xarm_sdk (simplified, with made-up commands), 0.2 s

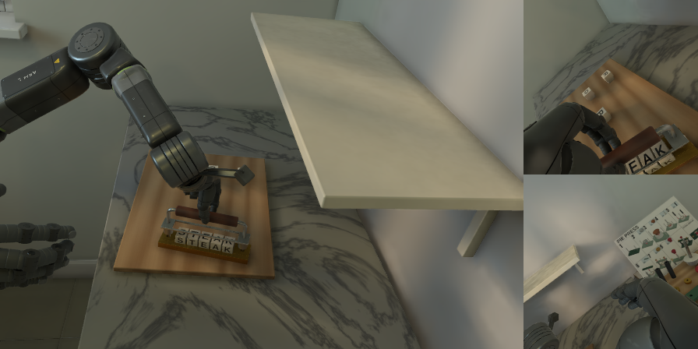R 371 -138 349, 52 78 -34, 83 -56 -2, 96, tips 15 -12 123, 21 106 124, 4 106 125, -13 107 122, -28 104 102. L 556 166 111, 6 1 -100, -18 -98 -2, 15, tips 15 -32 124, 23 -62 125, 6 -62 125, -10 -42 56, -22 -42 51. Base. Camera 578 -512 691, 9 82 -57, 99 -2 13
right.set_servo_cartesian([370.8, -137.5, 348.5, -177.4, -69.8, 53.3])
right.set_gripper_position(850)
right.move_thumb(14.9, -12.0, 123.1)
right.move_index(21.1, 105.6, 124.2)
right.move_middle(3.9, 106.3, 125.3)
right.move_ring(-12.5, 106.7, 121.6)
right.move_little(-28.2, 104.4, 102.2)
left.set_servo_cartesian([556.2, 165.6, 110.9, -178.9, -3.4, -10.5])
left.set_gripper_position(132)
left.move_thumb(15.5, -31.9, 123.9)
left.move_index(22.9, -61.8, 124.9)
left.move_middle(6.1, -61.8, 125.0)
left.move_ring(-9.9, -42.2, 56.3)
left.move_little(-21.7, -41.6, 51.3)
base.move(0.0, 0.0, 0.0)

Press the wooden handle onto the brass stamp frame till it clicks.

right.set_servo_cartesian([370.7, -137.5, 348.5, -177.7, -69.8, 53.6])
left.set_servo_cartesian([556.2, 166.3, 106.9, -178.9, -3.4, -10.4])
left.set_gripper_position(2)
left.move_thumb(18.1, -57.0, 114.1)
left.move_index(21.3, -49.4, 120.6)
left.move_middle(5.7, -49.0, 119.4)
left.move_ring(-10.4, -41.7, 56.8)
left.move_little(-21.2, -41.2, 51.6)
base.move(0.2, 0.0, 0.0)
